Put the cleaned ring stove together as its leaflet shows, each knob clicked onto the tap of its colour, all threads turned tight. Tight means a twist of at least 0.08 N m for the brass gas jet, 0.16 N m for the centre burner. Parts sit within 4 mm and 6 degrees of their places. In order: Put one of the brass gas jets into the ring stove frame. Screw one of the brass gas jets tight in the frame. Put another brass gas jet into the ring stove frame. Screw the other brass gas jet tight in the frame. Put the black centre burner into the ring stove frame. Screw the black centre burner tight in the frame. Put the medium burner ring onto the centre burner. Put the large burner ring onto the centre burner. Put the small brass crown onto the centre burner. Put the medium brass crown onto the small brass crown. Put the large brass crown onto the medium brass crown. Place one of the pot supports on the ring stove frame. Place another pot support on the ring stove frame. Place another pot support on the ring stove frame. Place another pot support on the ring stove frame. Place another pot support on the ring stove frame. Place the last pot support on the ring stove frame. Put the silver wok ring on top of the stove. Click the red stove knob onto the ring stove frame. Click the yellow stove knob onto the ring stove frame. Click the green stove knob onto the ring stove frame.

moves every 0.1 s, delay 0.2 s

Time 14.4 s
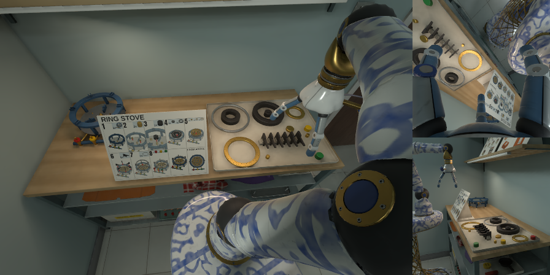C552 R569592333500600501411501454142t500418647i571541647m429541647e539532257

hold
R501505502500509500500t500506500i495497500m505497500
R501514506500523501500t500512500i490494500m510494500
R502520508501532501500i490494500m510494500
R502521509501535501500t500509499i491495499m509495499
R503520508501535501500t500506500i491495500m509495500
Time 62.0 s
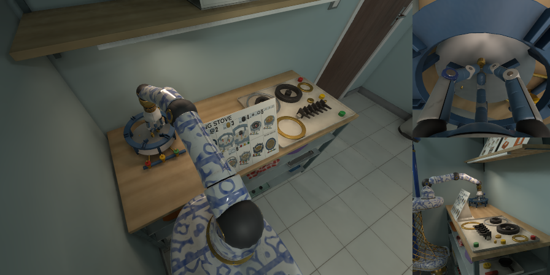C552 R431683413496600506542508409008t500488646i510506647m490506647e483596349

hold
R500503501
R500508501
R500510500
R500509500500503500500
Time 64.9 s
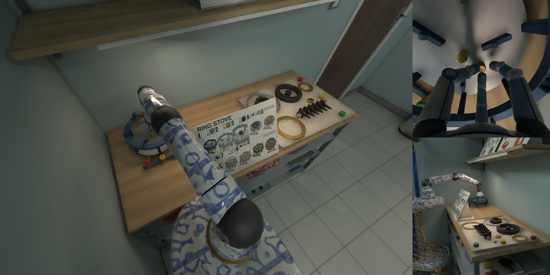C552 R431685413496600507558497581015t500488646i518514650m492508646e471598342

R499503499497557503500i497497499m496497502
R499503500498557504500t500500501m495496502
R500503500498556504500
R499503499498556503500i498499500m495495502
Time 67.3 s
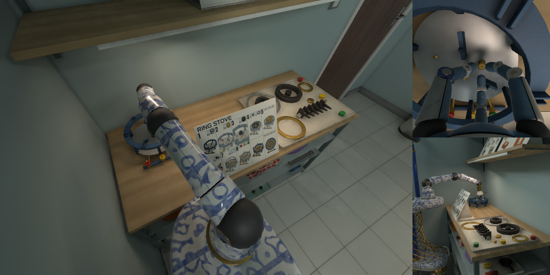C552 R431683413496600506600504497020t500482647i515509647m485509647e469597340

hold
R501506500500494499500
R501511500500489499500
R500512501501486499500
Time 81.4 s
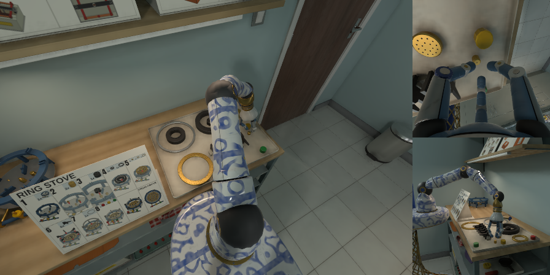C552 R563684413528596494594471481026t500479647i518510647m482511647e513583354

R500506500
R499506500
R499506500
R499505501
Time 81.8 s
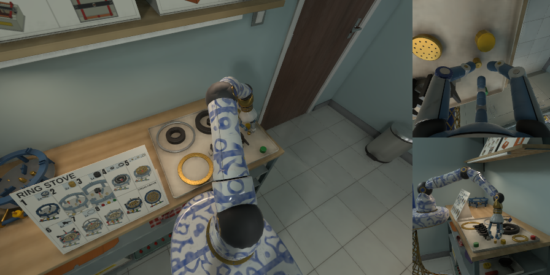C552 R562686413528596494594471481026t500479647i518510647m482511647e513585355

R500505501
R500506500
R500506500
R500506500
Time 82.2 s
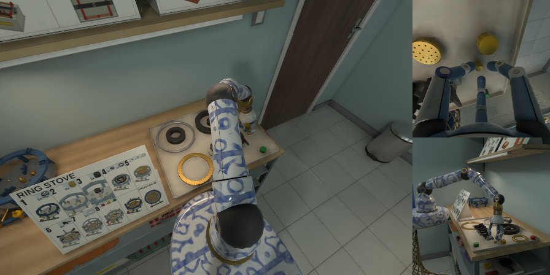C552 R562689413528596494594471481026t500479647i518510647m482511647e513586355

R500505500
R500505500
R500505500
R500506500
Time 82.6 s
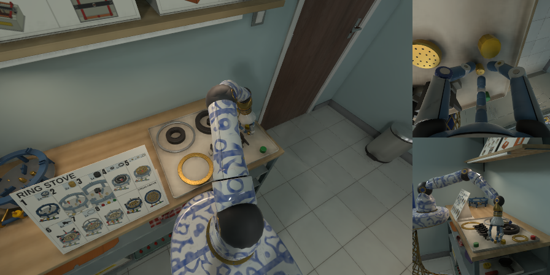C552 R562691414528596494594471481026t500479647i518510647m482511647e513588356

R500500500t500499500
hold
hold
hold
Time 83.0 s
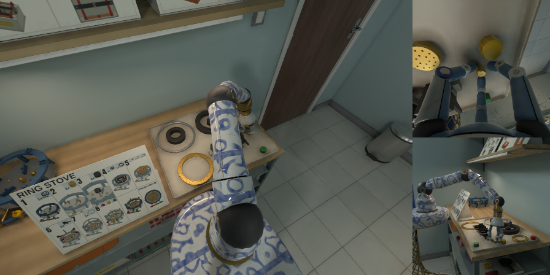C552 R562692414528596494594471481026t500480646i518510647m482511647e513588356

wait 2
R500499500t500500501i498499500m502499500
R500498500t500504501i495497500m505497500
Rt500505500
Rt500506500i495497500m505497500
Rt500506500i495497500m505497500
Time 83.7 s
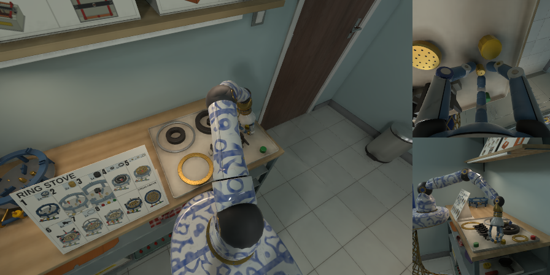C552 R562691414528596494594471481019t500482647i515508647m485509647e513588356

Rt500502499i498499499m502498499
Rt500505497i493497496m507496496
Rt500507495i489494493m511493493
R500499500t500509495i488493493m512493493
R500491500i489494494
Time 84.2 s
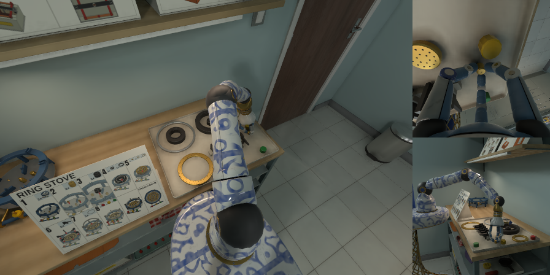C552 R562691414528596494594471481015t500484647i513507647m486508647e513588356

R499481500500499500500
R495473499499496501500
R488470499498491502500
R473473499495483504500
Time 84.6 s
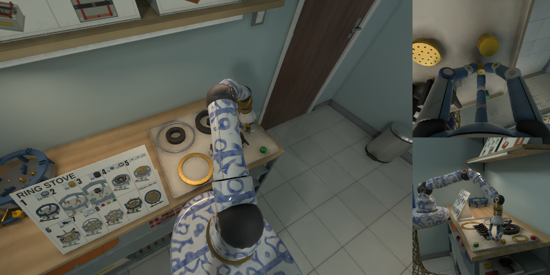C552 R562686414528596495594471482014t500485646i513507646m487508646e512583354

R460478498493475506500
R451485498493469507500
R448490498493467508500
R447494498493467508500
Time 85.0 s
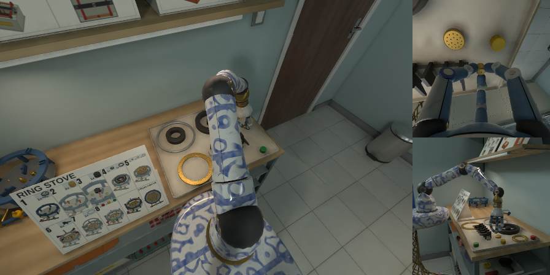C552 R550676413524597495597477511014t500485646i513507646m487508646e509574349

R447495497494467508500
R447496497495468508500
R447495497495468508500
R447496498496467508500
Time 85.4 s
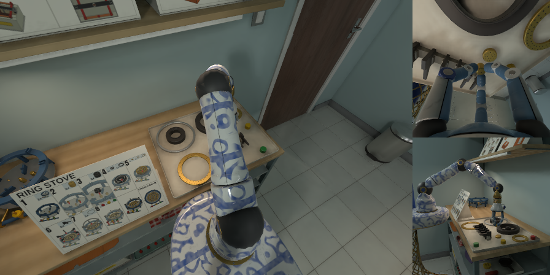C552 R527673412516599496582489557014t500485646i513507646m487508646e505568345

R448496498497467508500
R451496497498469507500
R457496498499473506500
R463497498499477506500
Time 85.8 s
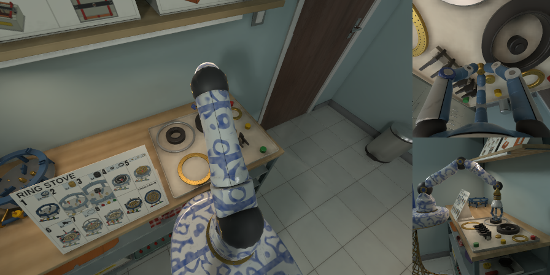C552 R505672411507600497547499588014t500485646i513507646m487508646e503566343

R470498498500481505500
R478498499500486503500
R484498499500491502500t500505498i492497496m507496496
R491499500500495502500
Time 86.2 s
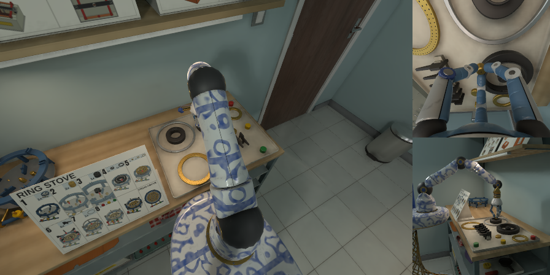C552 R490671410501600498517502598014t500485646i513507646m487508646e501566343

hold
hold
hold
hold
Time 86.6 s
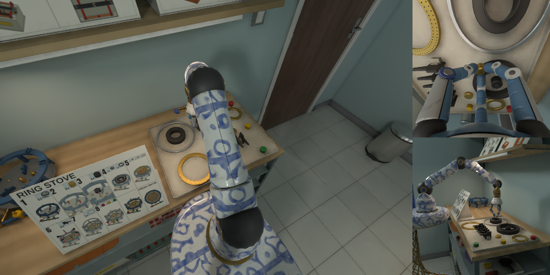C552 R487670410500600498511502599014t500485646i513507646m487508646e501566343

B500503500
B500507500
B500512500
B501517500
B501523500
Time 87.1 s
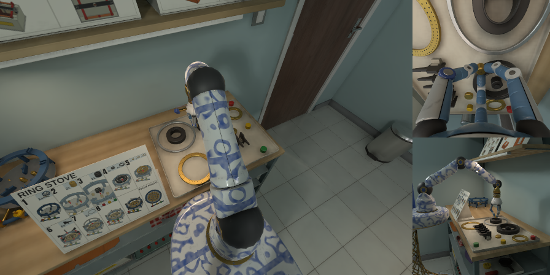C552 R487670410500600498511502599014t500485646i513507646m487508646e501566342

B501528500
B501533500
B501538500
B501542500
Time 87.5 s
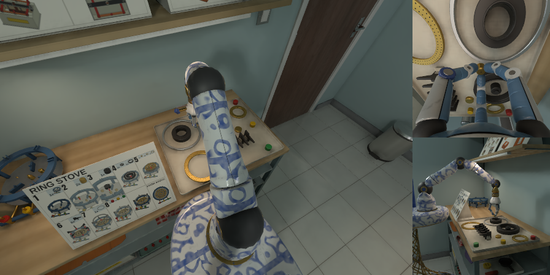C552 R487670410500600498511502599014t500485646i513507646m487508646e500566342

B501545500
B502549500
B502552500
B502556500
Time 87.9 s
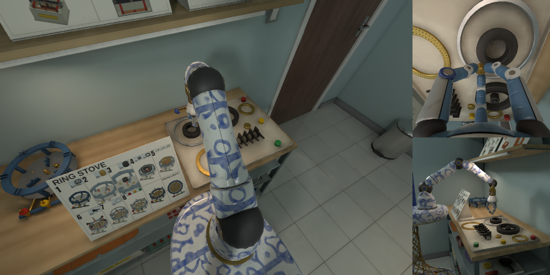C552 R487670410500600498511502599014t500485646i513507646m487508646e499566342

B501558500
B502560500
B502561500
B502563500
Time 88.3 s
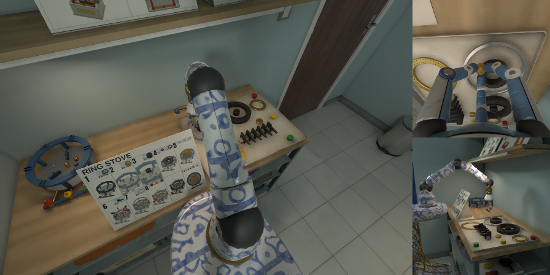C552 R487670410500600498511502599014t500485646i513507646m487508646e499566342

B502564500
B502564500
B502563500
B502563500
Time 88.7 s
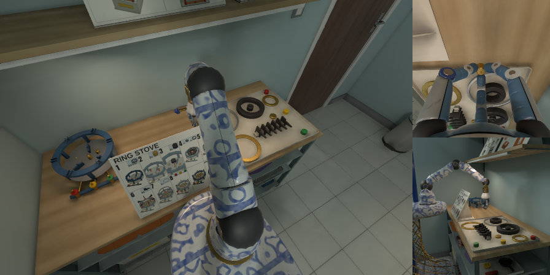C552 R487670410500600498511502599014t500485646i513507646m487508646e499566342

B502562500
B502560499
B502558500
R500500500 B502556500
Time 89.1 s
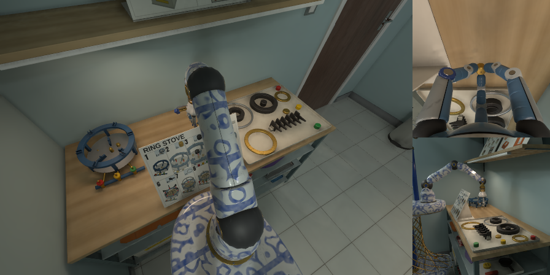C552 R487670410500600498511502599014t500485646i513507646m487508646e499566342

B501554500
B501550500
B501546500
B502543500
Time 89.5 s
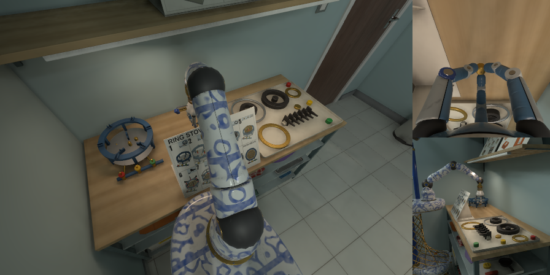C552 R487671410500600498511502599014t500485646i513507646m487508646e499566342

B501538500
B501534500
B501529500
B501524500
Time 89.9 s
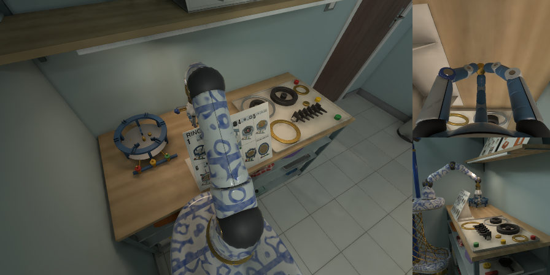C552 R487671410500600498511502599014t500485646i513507646m487508646e500566342

B501519500
B500514500
B500509500
hold
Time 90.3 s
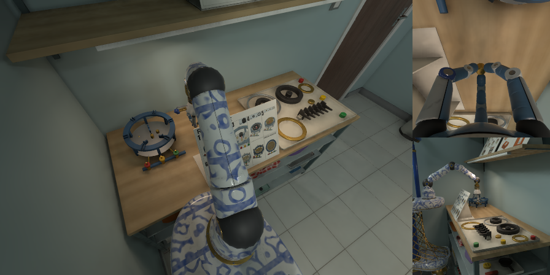C552 R487670410500600498511502599014t500485646i513507646m487508646e501566343

hold
hold
hold
R500498500
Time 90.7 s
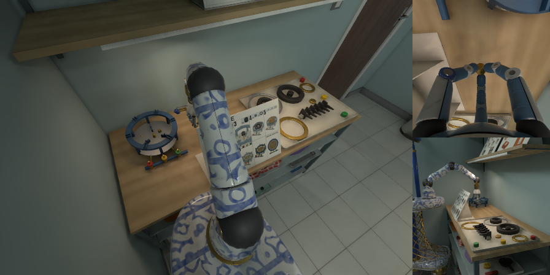C552 R487671410500600498511502599014t500485646i513507646m487508646e501566343

R500490500
R498482500500499500500
R487479499500493502500
R474482498500485503500
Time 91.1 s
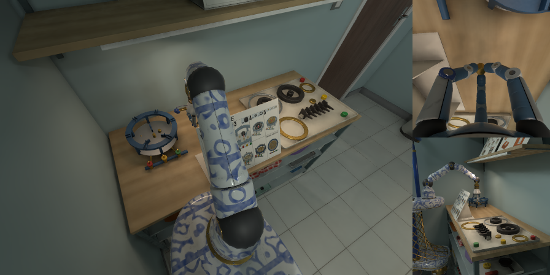C552 R487668410500600498511502599014t500485646i513507646m487508646e502564342

R460490498501476505500
R450499497502470506500
R446506497503468506500t500507497i492496496
R445508497503467507500t500508497i491495496m509495496
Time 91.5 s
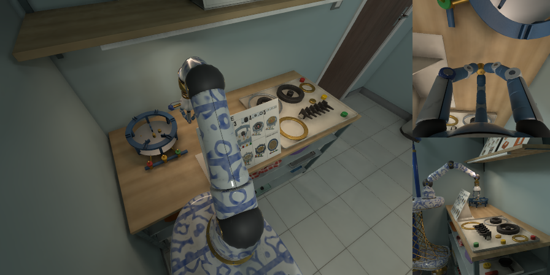C552 R474662409495600498485501599014t500485646i513507646m487508646e499564341

R444510496504466507500t500508496i490495495m510494495
R445510496505466507500t500509496m511494495
R444510496506467507500t500508496i489494494
R444510497506467507500
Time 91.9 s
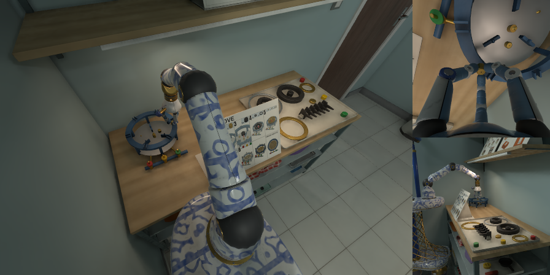C552 R451666407488599499441494581014t500485646i513507646m487508646e494571343

R444511497507467507500
R446511497508468507500
R449513497508470507500
R454515497508472506500
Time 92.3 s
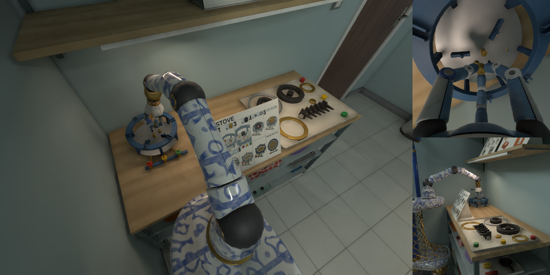C552 R428670406479598499412482544014t500485646i513507646m487508647e486582346

R465519498507477505500
R476520498506484504500
R489519500503492502500
R496515500501497501500
